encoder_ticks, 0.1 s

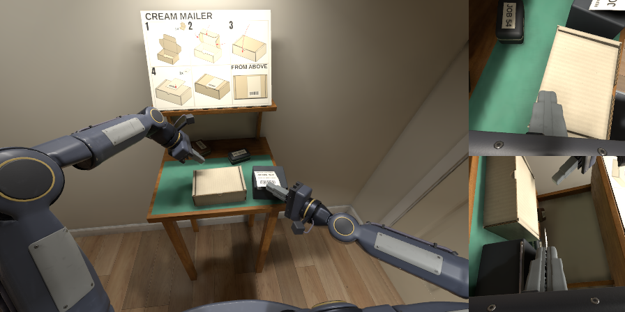R joints 91 56 88 140 -21 -9 37, 432 -162 115, 76 64 -13, 18 -2 98, 0. L joints -3 34 9 76 8 60 109, 568 67 131, 13 -56 -82, -97 -23 0, 0. Torso joints 436. Camera 56 -9 597, 74 -7 -66, -9 -100 0
3081,2686,3055,3636,1812,1945,2468,0,2014,2439,2153,2910,2143,2735,3287,0,436

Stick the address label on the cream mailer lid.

2986,2627,3047,3623,1860,1902,2494,0,2014,2440,2153,2909,2143,2735,3287,0,436
